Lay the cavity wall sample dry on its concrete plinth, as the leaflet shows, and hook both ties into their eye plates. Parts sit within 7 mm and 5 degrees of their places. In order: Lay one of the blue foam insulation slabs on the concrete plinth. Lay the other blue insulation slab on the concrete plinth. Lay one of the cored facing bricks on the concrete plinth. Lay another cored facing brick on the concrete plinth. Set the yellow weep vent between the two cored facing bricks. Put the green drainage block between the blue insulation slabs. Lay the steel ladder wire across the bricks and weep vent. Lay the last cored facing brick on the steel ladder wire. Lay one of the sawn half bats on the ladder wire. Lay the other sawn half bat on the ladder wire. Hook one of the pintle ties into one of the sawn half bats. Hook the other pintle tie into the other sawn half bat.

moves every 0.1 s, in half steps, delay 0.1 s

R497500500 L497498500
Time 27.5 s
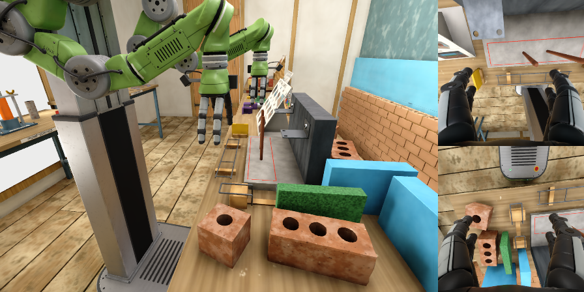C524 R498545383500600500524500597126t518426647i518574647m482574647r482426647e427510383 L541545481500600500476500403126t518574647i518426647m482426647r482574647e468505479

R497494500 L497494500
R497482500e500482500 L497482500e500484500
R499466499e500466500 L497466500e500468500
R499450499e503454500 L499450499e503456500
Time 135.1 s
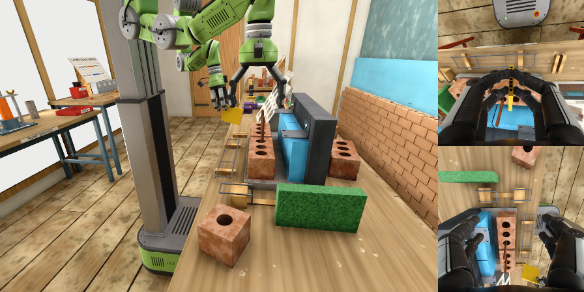C524 R525530392500600500401500514106t518439646i518561647m482561647r482439647e465484438 L503556487517597483527512595000t518506644i518494644m482491646r482510646e455509564

L521474411504500496500t500492496i500513493m500521490r500479490e547504410
L523480427504500493500t500499499i500503499m500511496r500489496e536498422
L528490442502498491500t500503501i500497501m500505498r500495498e525498439
L536498454504494490500t500503501i500497501e523500445
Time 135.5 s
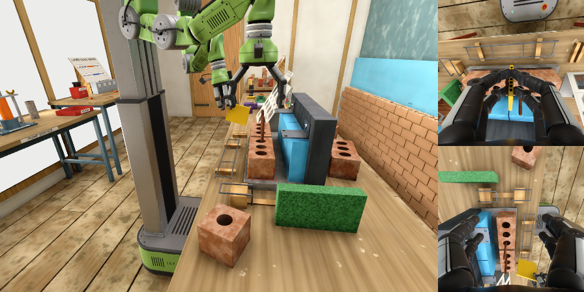C524 R525530392500600500401500514106t518439646i518561647m482561647r482439647e465484438 L507550468519597485527509596000t518506644i518494644m482491647r482510646e466511545

L541508464505490488500r500494498
L545516471505488486500t500496498i500505498m500512495r500489495
L544524478505488486500t500487494i500518491m500524488r500476489
L538532486502490489500t500479488i500528482m500534479r500466479
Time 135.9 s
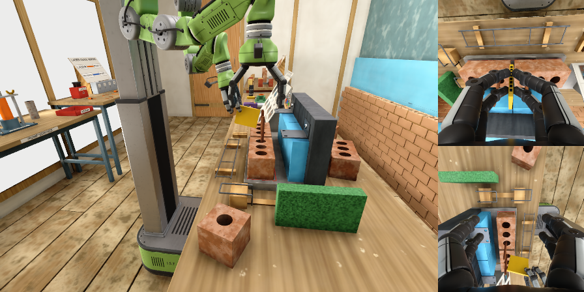C524 R525530392500600500401500514106t518439646i518561647m482561647r482439647e465484438 L517552459528596491522503598000t518508645i518492645m482490647r482511647e470510534

L524536492501492493500t500484491i500523486m500530482r500470482
L511534499501496496500t500491495i500514493m500521489r500479489
L503524503t500499499i500504499m500511495r500489495
L500512503t500503501i500497501m500505498r500495498
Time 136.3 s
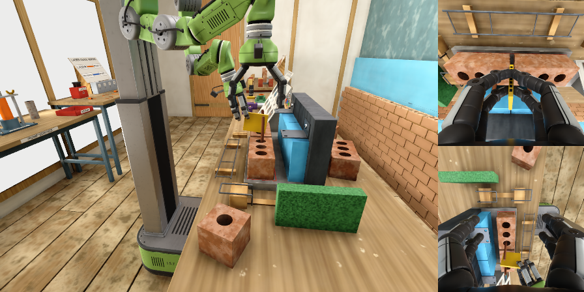C524 R525530392500600500401500514106t518439646i518561647m482561647r482439647e465484438 L523559457533594495516499599000t518505644i518495644m482491647r482509646e472511530

L499502501499500499500t500503501i500497501
Lr500494498
Lt500496498i500505498m500512495r500489495
Lt500487494i500518491m500524488r500477488
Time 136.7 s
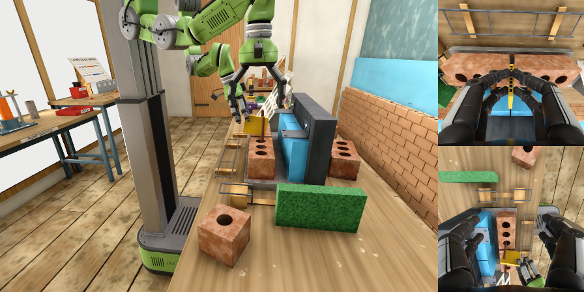C524 R525530392500600500401500514106t518439646i518561647m482561647r482439647e465484438 L523561457534594495516500599000t518508645i518492645m482490647r482510647e472512530

Lt500479488i500528482m500534478r500466479
Lt500484491i500523486m500530482r500470483
Lt500491496i500514493m500521489r500479490
Lt500499500i500504499m500511496r500489496
